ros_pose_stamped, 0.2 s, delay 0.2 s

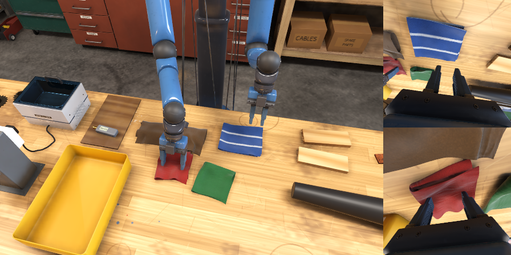R 661 -62 900, 34 -4 -94, 10 100 0, 67. L 503 236 1012, 38 -4 -93, 9 100 0, 30. Camera 1181 131 1799, -61 -13 -78, -16 99 -4
right_pose: {position: {x: 0.6611, y: -0.0615, z: 0.9003}, orientation: {x: 0.049, y: 0.983, z: -0.011, w: 0.174}}
right_gripper: {position: 0.0675}
left_pose: {position: {x: 0.5027, y: 0.2361, z: 1.0120}, orientation: {x: 0.045, y: 0.980, z: -0.010, w: 0.192}}
left_gripper: {position: 0.0302}

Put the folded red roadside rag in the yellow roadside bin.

right_pose: {position: {x: 0.6604, y: -0.0612, z: 0.9041}, orientation: {x: 0.048, y: 0.984, z: -0.015, w: 0.173}}
right_gripper: {position: 0.0680}
left_pose: {position: {x: 0.5030, y: 0.2362, z: 1.0118}, orientation: {x: 0.045, y: 0.980, z: -0.010, w: 0.192}}
